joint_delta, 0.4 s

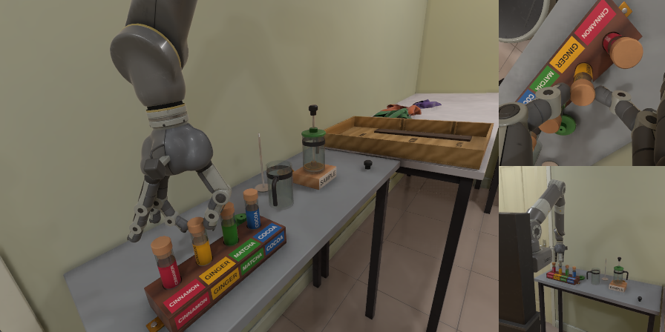R joints 8 47 17 106 -35 38 -13, 570 49 138, -4 -2 -100, 87 49 -4, 27, tips 0 -25 176, 30 104 173, 0 25 178, -30 95 176. Torso joints 931. Base. Camera 250 297 382, 56 -75 -36, -82 -56 -10

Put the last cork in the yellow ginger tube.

R500501500499500501500515t500491500i500506496m500509500r500507497 B500500500
